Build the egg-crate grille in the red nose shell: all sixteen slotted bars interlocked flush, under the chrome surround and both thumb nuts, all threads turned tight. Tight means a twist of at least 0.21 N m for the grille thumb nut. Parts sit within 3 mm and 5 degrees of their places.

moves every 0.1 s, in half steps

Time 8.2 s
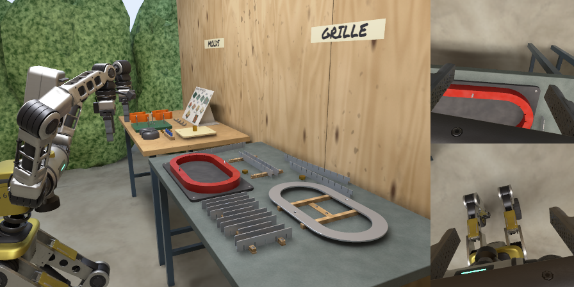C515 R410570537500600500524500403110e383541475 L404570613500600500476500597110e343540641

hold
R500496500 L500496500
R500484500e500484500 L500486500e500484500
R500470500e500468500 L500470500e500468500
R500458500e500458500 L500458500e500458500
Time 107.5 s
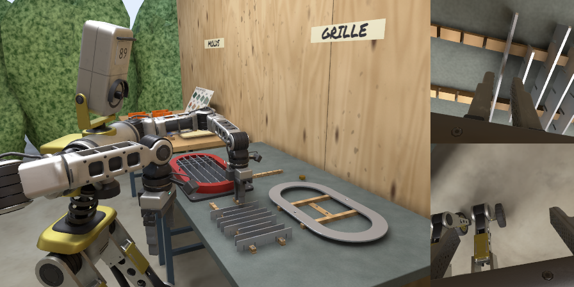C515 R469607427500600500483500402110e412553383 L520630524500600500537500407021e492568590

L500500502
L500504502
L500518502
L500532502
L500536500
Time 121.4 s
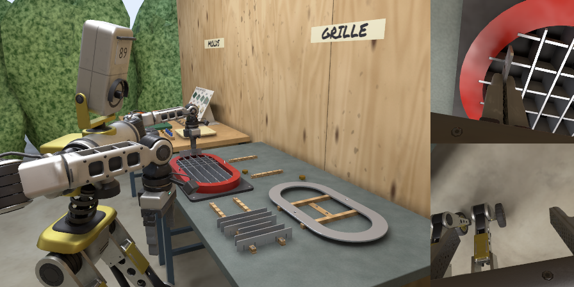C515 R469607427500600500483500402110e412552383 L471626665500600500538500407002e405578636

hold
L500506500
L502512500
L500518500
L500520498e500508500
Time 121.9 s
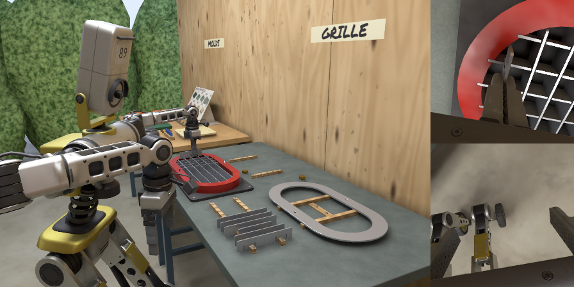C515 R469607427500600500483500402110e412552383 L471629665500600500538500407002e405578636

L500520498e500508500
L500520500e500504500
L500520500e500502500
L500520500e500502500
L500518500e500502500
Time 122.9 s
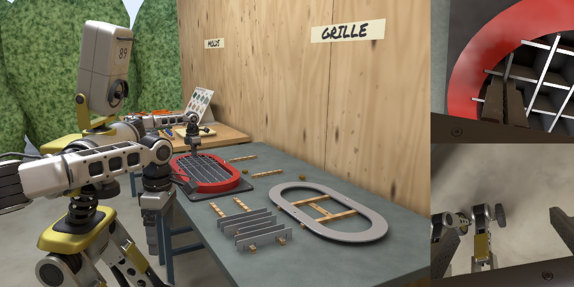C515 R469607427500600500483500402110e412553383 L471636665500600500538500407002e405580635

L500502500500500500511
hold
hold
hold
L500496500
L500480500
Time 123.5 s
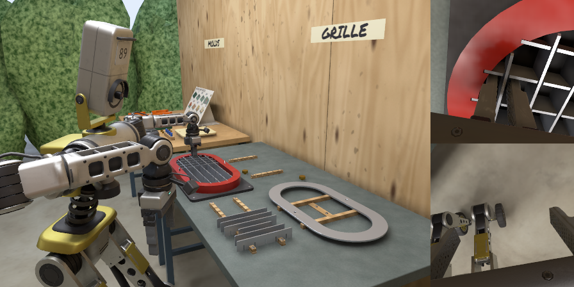C515 R469607427500600500483500402110e412553383 L471636665500600500538500407013e405580635

L501464496
L509452471
L519450445500500500508e502500500
L529464420e508502502
L534482405e512500503
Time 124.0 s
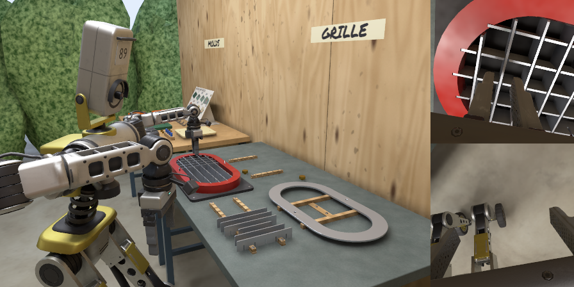C515 R469607427500600500483500402110e412553383 L475625654501600500538500407021e405579636

L536494397e519498504
L536500395e532498505
L536502395e537496507
L538500396e548492507
L536500397e554492506
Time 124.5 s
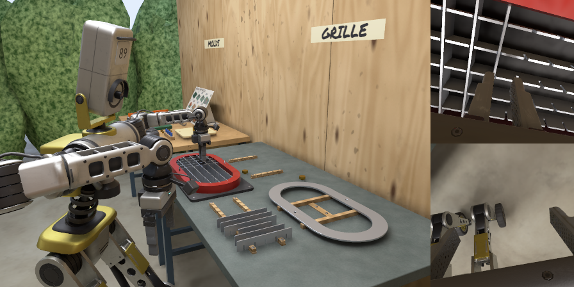C515 R469607427500600500483500402110e412553383 L485624625500600501538501407021e414578637

L536500397e563486504
L536500397e572486500
L536500395
L536500395
L536500397
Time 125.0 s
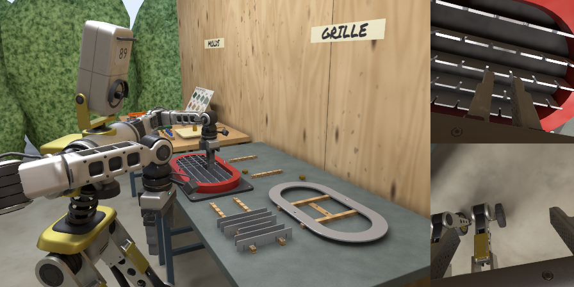C515 R469607427500600500483500402110e412553383 L495624597500600500538500407021e435574637

L536500397
L536500397
L536500397
L538500398e596476446
L538500398e592480441
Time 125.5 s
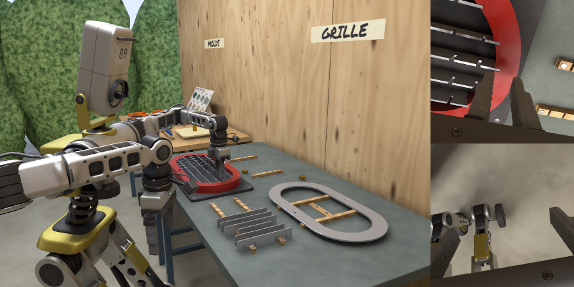C515 R469607427500600500483500402110e412553383 L505625569500600500538500407021e462569626

L536498397e587488432
L534500397e581488426
L536500397
L536500397
L536500395
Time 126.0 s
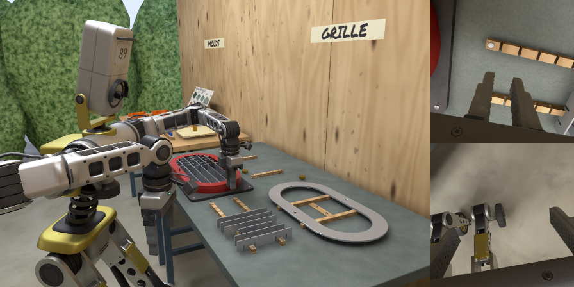C515 R469607427500600500483500402110e412553383 L515624541500600500538501407021e483566605

L538500396
L535502399
L534508405
L530516415
L522524441
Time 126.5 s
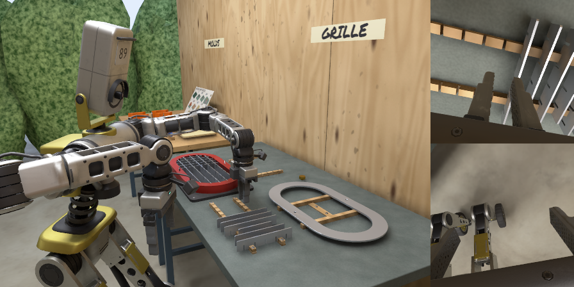C515 R469607427500600500483500402110e412553383 L524626514500600500538500407021e495567580

L513526472
L506516491
hold
hold
hold
hold
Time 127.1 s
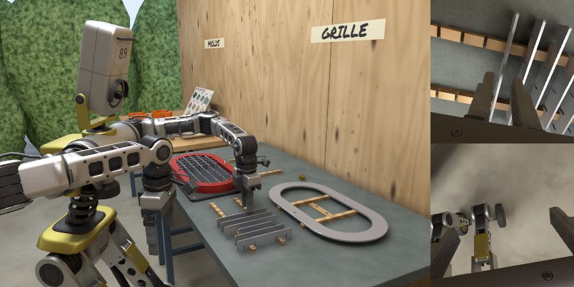C515 R469607427500600500483500402110e412553383 L526630510500600500538500407021e496569575

hold
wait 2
L500516502
L500534502
L500540502
L502532500
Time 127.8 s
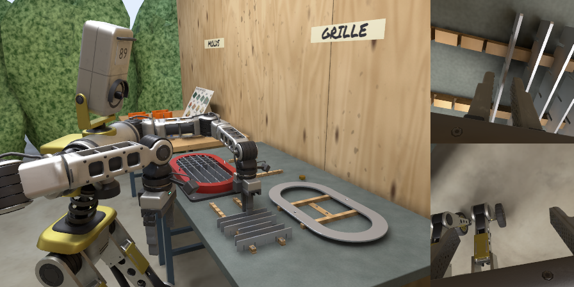C515 R469607427500600500483500402110e412553383 L526635510500600500538500407021e496572576

L500518500
hold
hold
L500500500500500500479
hold
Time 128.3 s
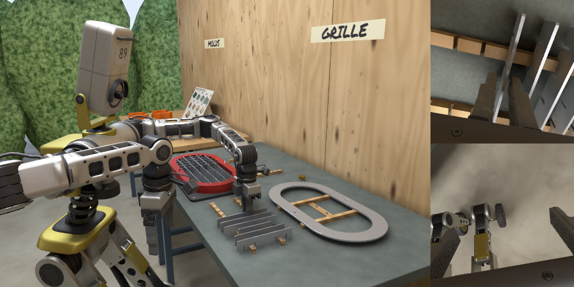C515 R469607427500600500483500402110e412553383 L526638510500600500538500407002e496573575

hold
hold
L500498500
L500482500
L500462502
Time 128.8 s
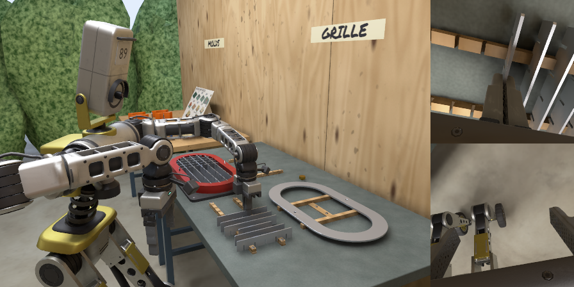C515 R469607427500600500483500402110e412553383 L526635510500600500538500407002e496572575

L498438508e498466508
Re502504498 L494426519e491458521
L484440552e486466550
L473464582
L467480597
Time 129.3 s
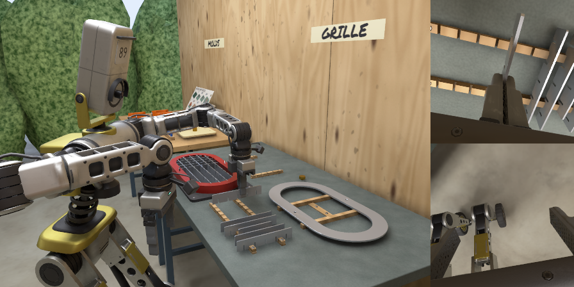C515 R469607427500600500483500402110e412553382 L521621524501600500538500407002e492564587

L467494601
L466498603
L466500603
L466500603
L467500601
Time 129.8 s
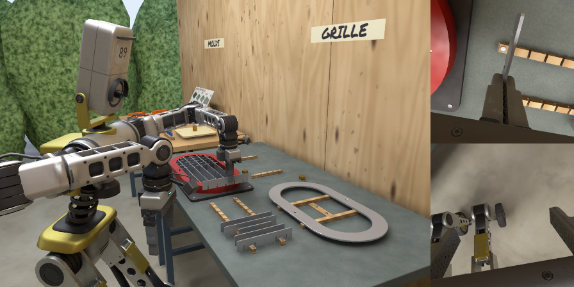C515 R469607427500600500483500402110e412553382 L512620552501600500538499407002e478566612

L467500601
L466500603
L466500603
L467500601
L467500601
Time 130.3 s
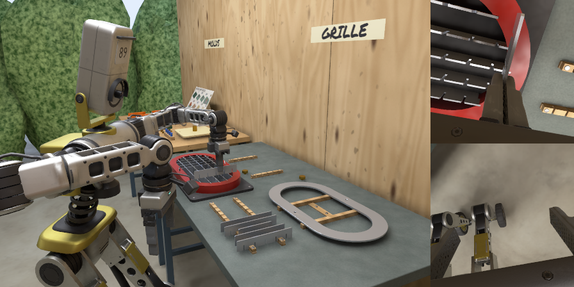C515 R469607427500600500483500402110e412553382 L503620579501600500538500407002e455569630

L467502601
L467502601
L467500601e414520519
L467500601e419522512
L467502599e427520506
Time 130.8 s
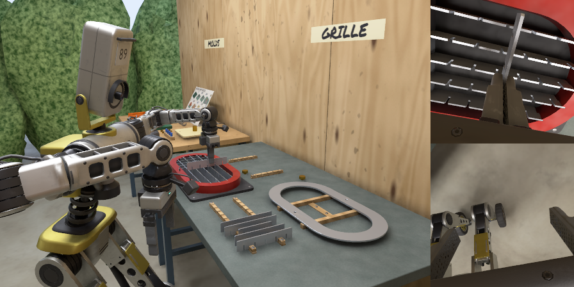C515 R469607427500600500483500402110e412554382 L493621607500600500538500407002e430575637

L468508593e436520502
L473518584e447512500
L483524558e466508498
L491524529
L498516510
